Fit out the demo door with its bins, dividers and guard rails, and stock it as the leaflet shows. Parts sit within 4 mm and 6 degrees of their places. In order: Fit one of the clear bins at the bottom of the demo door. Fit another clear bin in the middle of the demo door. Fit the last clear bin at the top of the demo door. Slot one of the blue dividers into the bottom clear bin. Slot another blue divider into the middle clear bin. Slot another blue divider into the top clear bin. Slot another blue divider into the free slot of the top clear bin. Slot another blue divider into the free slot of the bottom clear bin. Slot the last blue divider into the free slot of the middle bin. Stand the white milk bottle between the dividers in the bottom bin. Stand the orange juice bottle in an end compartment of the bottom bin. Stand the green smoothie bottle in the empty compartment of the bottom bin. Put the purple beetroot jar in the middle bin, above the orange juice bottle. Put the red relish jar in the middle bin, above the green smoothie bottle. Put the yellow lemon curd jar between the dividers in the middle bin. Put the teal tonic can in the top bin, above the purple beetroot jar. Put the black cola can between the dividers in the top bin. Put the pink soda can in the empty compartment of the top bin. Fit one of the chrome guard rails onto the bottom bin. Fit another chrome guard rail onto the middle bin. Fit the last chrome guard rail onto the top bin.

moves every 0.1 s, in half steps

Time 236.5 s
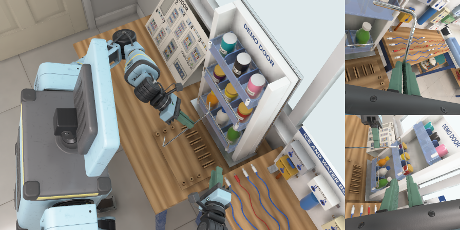C564 R544807347516528595542411519017e494828242 L528840400575554462485458411005e463838489

L508430516476474486500e510492497
L506432518476474486500e511490496
L505434519476474489500
L507430521474474487500
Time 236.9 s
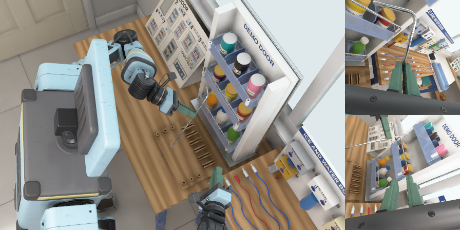C564 R544807347516528595542411519017e494828242 L530823404588537471499440420005e465836488

L508434522476474486500
L509436525476474486500
L507436526476474486500
L507438526474474487500e521484483
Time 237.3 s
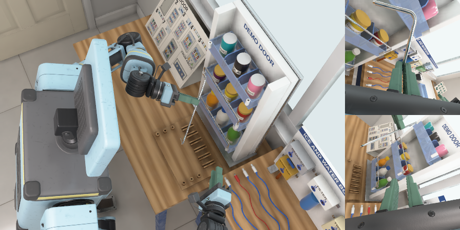C564 R544807347516528595542411519017e494828242 L532809409596523484507426434005e470835484

L509440527474474487500
L509440530477474487500
L511444531477474487500
L511444531476476486500
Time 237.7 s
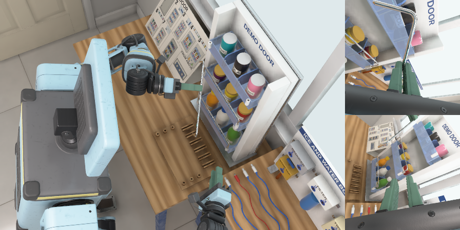C564 R545807347516528595542411519017e494828242 L534795416599512500511414450005e475832480

L514444534473474486500e522482482
L515446535474474487500
L517450536477476487500
L520454539476474486500
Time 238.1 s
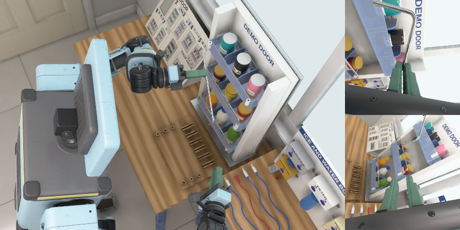C564 R544807347516528595542411519017e494828242 L538784424598504518509405470005e479828475

L522458540476474486500
L528462542476474486500e514484483
L532468543476476486500e512486484
L540478539479478488500e512492484
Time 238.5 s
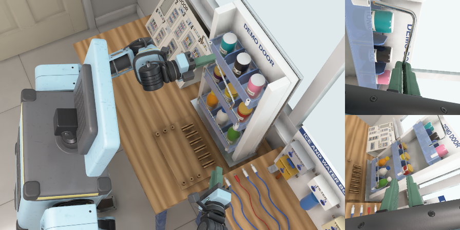C564 R544807347516528595542411519017e494828242 L544775433593499537503400491005e483825471

L545488536482482491500e510498485
L539500528489490494500
L529510518497496498500
L515510510
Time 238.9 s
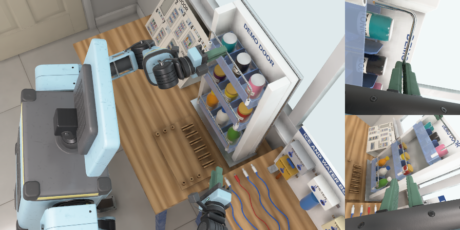C564 R545808347516528595542411519017e494828242 L553775439589499546499400499005e484826469

hold
hold
hold
L500506497500502500500
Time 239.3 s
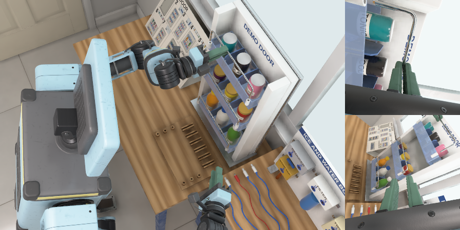C564 R544807347516528595542411519017e494828242 L553775440589499546499400499005e484826469

L501512496
L501516498
L500518500
L500512500
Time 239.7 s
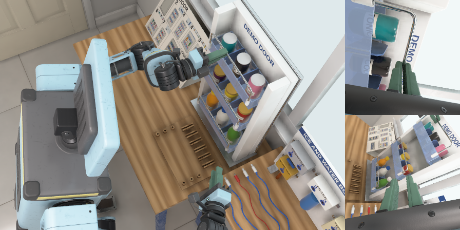C564 R545807347516528595542411519017e494828242 L553779439589499545499400499005e483829470

hold
L498500499
hold
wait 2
L503514500
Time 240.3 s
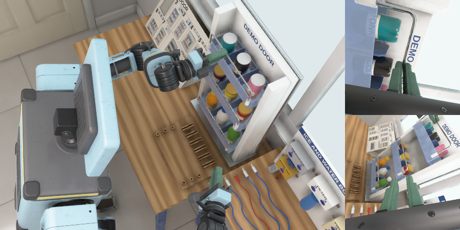C564 R545807347516528595542411519017e494828242 L553779439589499545499400499005e483829470

L504528501e491516511
L502524501
L500510500500500497512
hold
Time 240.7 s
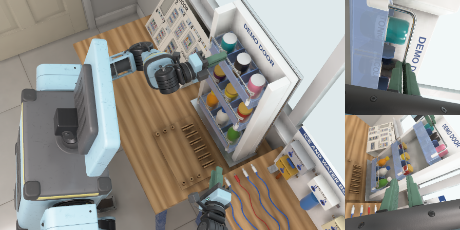C564 R544807347516528595542411519017e494828242 L554783439589498545498400499007e482832471

hold
hold
hold
hold
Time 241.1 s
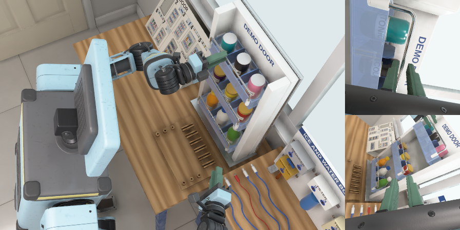C564 R544807347516528595542411519017e494828242 L554784439589498545498400499017e482832471

hold
L482500491
L459500481
L442498477499504494500e496504505
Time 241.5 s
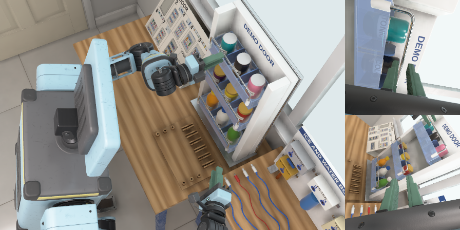C564 R545807347516528595542411519017e494828242 L549784437589498545498400499017e482832470

L432496479499508492500e490504513
L439496487500504497500e495498506
L453494496500498503500e503490500
L458494495500496503500
